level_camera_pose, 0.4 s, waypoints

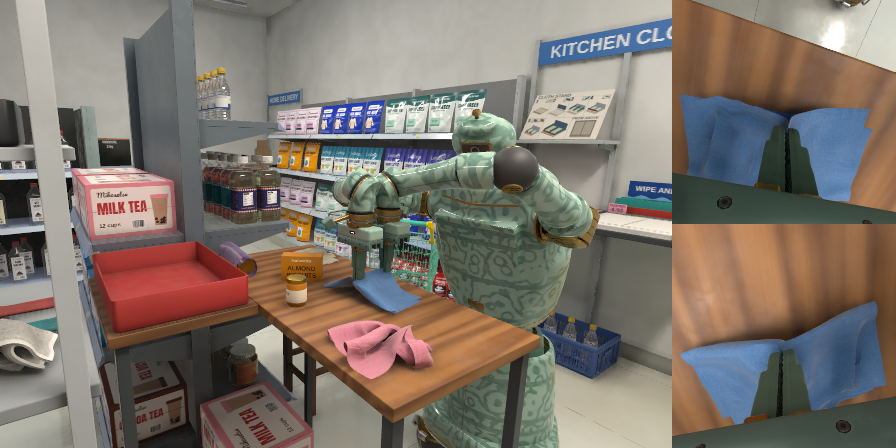R 60 314 936, 0 100 0, -65 0 76, 2. L 132 312 994, 0 100 0, 64 0 -77, 2. Base. Camera 374, 0 20 98, 100 -2 0
R515578484500600500435500576002 L533578498500600500564500423002 B500500500

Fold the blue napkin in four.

R515580484500600500436500577001 L533579498500600500564500423001 B500500501
